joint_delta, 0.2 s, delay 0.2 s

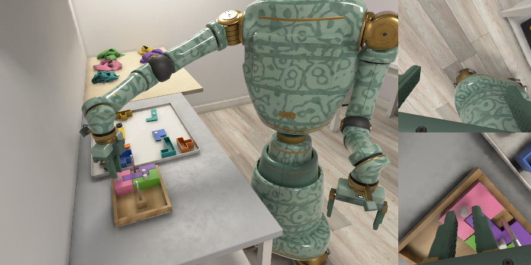R joints 77 38 -66 42 -140 101 46, 611 -429 834, -1 1 -100, -97 -24 0, 20. L joints 12 -4 5 105 48 -137 45, 402 254 709, 0 0 -100, 0 -100 0, 110. Torso joints 292. Base. Camera 1103 162 1373, -75 -42 -51, -45 89 -7

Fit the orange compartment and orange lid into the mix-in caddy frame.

R474627498663524525464509 B500500500
